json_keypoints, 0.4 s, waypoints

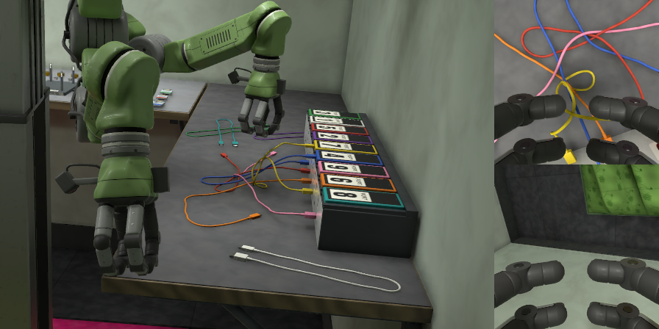R 163 -661 129, 8 -40 -91, 21 90 -38, 15, tips 18 -16 130, 18 16 130, -18 15 130, -18 -16 130. L 422 17 128, 0 -1 -100, 58 81 -1, 15, tips 18 16 131, 18 -16 130, -18 -15 130, -18 16 130. Base. Camera 190 -1385 523, 14 94 -31, 99 -12 8
{"right": {"points": [153.6, -612.7, 238.1, 159.1, -676.8, 135.3, 166.4, -644.8, 121.9], "thumb": [18.0, -15.8, 130.4], "index": [18.4, 15.7, 130.4], "middle": [-18.4, 15.3, 130.5], "ring": [-18.4, -15.5, 130.5]}, "left": {"points": [421.3, 18.0, 248.1, 432.0, 31.0, 128.0, 411.3, 2.2, 128.3], "thumb": [18.1, 15.9, 130.9], "index": [18.4, -15.6, 130.5], "middle": [-18.4, -15.5, 130.4], "ring": [-18.4, 15.7, 130.1]}, "base": [0.0, 0.0, 0.000]}

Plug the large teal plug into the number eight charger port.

{"right": {"points": [153.7, -612.4, 238.3, 159.2, -676.6, 135.5, 166.5, -644.7, 122.1], "thumb": [18.0, -16.0, 131.2], "index": [18.4, 15.5, 131.2], "middle": [-18.4, 15.2, 130.5], "ring": [-18.4, -16.0, 130.7]}, "left": {"points": [424.6, 161.8, 246.9, 440.3, 170.4, 127.0, 410.1, 151.8, 126.9], "thumb": [18.6, 15.8, 130.8], "index": [18.4, -16.0, 130.4], "middle": [-18.4, -15.8, 130.2], "ring": [-18.4, 16.2, 130.0]}, "base": [0.1, 0.0, 0.000]}
